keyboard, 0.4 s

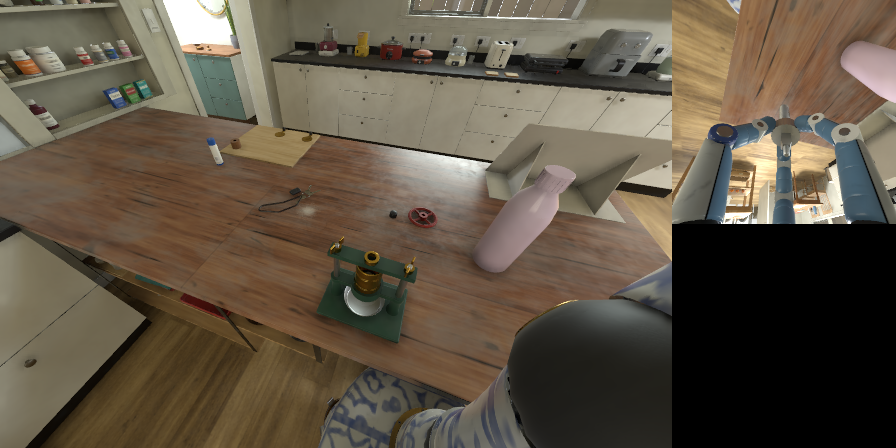R 474 228 130, 25 96 10, 37 -19 91, 25, tips 0 -19 146, 19 11 146, -18 10 147. Base. Head 20 46. Camera 557, 0 72 70, 100 0 0

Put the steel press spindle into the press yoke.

> a80 r4 w55 k4 q38 l2 x15
